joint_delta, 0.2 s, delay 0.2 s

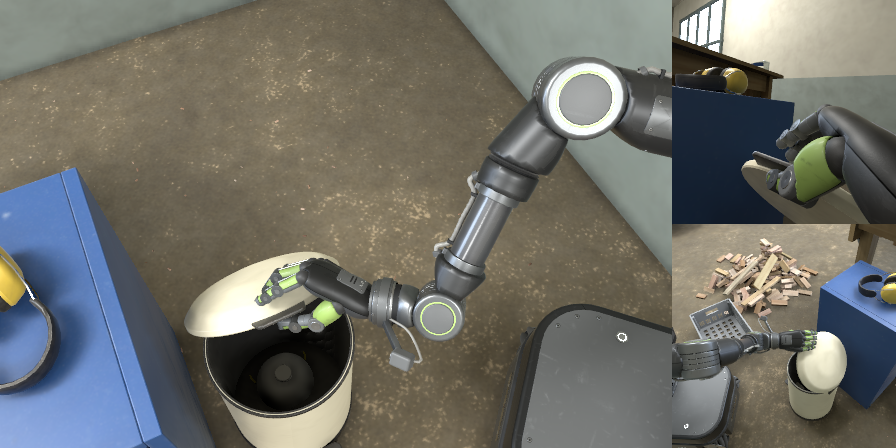R joints 100 1 44 89 6 70 -7, 597 128 546, 67 48 -57, 74 -39 54, 25, tips 16 33 112, 25 77 114, 6 73 114, -11 75 111, -28 78 98. Torso joints 395. Camera 408 420 1341, 18 -48 -86, -94 -34 0

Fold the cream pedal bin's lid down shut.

R398372402409416559455508t500493502i500499500m500502500r500501500l500498500
